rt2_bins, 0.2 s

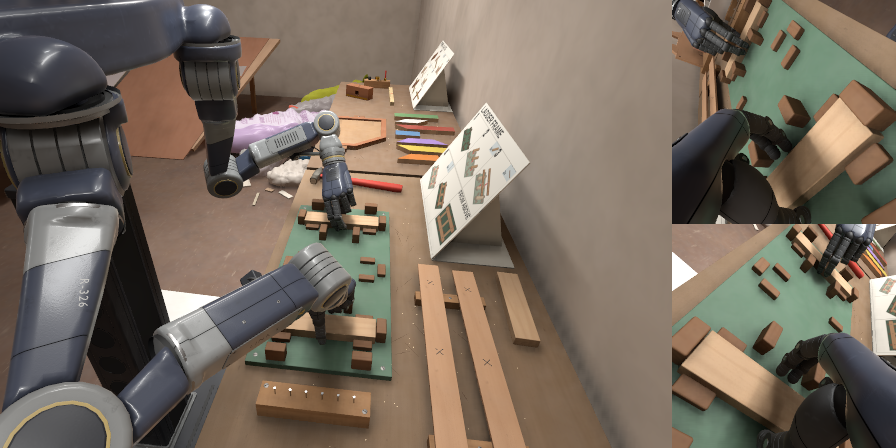R 353 -87 33, 6 1 -100, 0 100 1, 57, tips 15 11 124, 24 82 125, 6 83 126, -10 40 66, -22 39 59. L 353 271 33, 34 -1 -94, 2 100 0, 57, tips 15 -11 124, 24 -83 126, 6 -83 126, -10 -40 66, -22 -39 59. Base. Camera 408 -583 573, -7 83 -55, 99 10 3

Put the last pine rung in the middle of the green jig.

0 128 128 129 128 128 128 103 128 128 128 128 128 128 128 128 128 128 128 128 128 128 128 128 128 129 128 128 128 102 128 128 128 128 128 128 128 128 128 128 128 128 128 128 128 128 128 128
